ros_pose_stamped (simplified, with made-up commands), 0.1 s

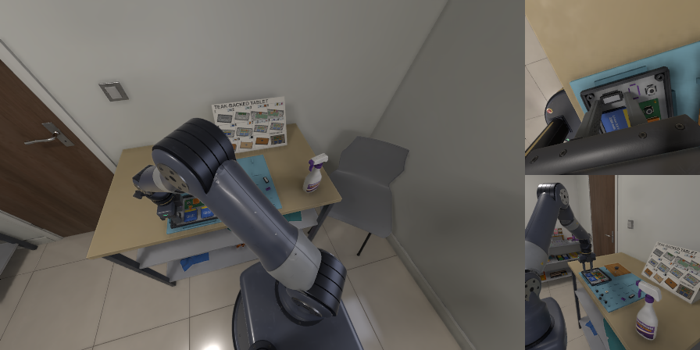R 414 371 30, 0 -1 -100, 100 -1 0, 38. Base. Camera 15 136 675, 61 -16 -77, -25 -97 0
pose: {position: {x: 0.4136, y: 0.3714, z: 0.0298}, orientation: {x: 0.711, y: 0.704, z: -0.001, w: 0.003}}
gripper: {position: 0.0383}
base: {forward: 0.0000, left: 0.0000, turn_left: 0.000}

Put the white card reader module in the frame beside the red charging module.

pose: {position: {x: 0.4134, y: 0.3693, z: 0.0410}, orientation: {x: 0.714, y: 0.701, z: -0.002, w: 0.003}}
gripper: {position: 0.0253}
base: {forward: 0.0000, left: -0.0001, turn_left: 0.000}
